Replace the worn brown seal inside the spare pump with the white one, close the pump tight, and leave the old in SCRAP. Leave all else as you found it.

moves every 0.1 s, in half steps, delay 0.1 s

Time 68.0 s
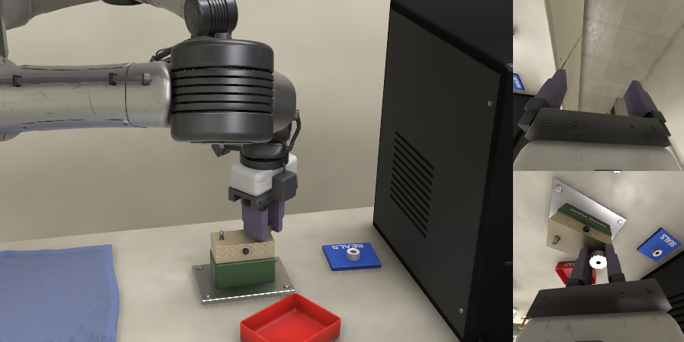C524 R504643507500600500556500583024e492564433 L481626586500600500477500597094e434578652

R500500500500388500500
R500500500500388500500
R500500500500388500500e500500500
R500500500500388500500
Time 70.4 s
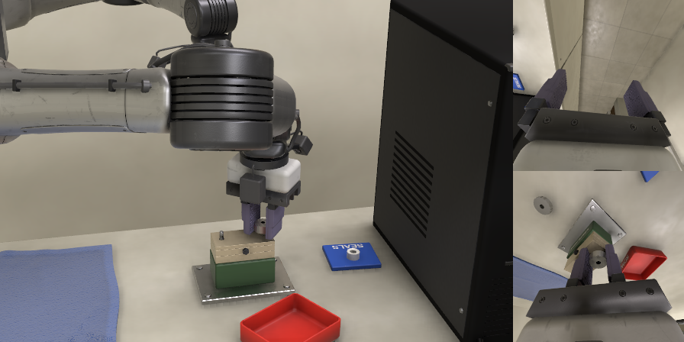C524 R504642507500600500593500463024e492565432 L481626586500600500477500597094e434578652

R500500500500546500500
R500500500500588500500e501494504
R500500500500608500500
R502498501500610500500
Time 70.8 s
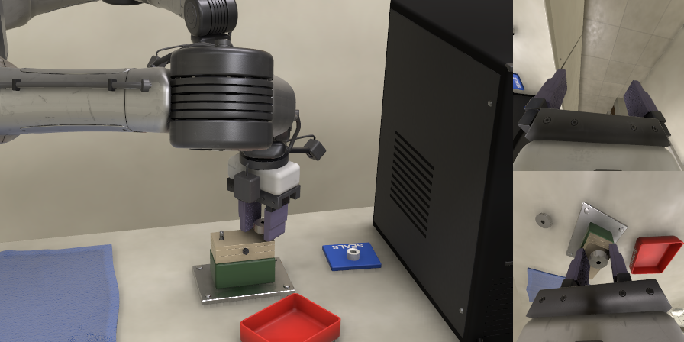C524 R503642507500600500570500429034e492565432 L481626586500600500477500597094e434578653

R500500500500610500500
R500500500500610500500e501498504
R500500500500610500500
R500500500500612500500
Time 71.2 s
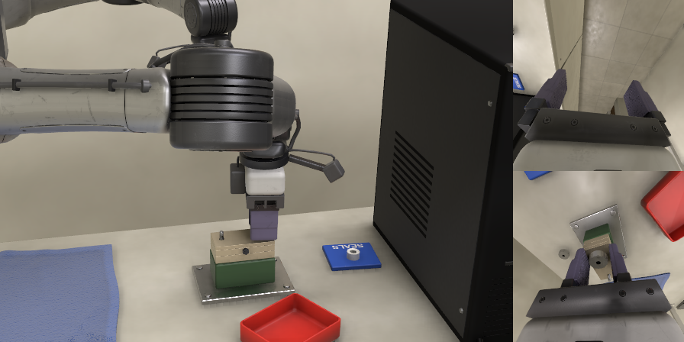C524 R504642507500600500495500400034e492565432 L481626586500600500477500597094e434578653

R500500500500612500500e501498504
R500500500499610502500
R500500500500610500500e501498504
R500500500500610500500
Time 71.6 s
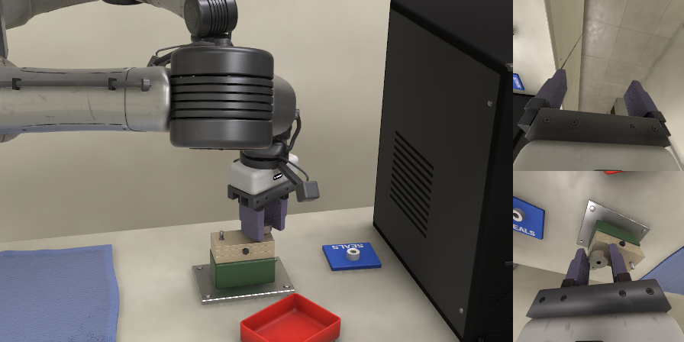C524 R504642507500600500423500436034e492565432 L481626586500600500477500597094e434578652

R500500500500610500500e501498504
R500500500500612500500
R500500500500610500500e500498500
R500500500500610500500
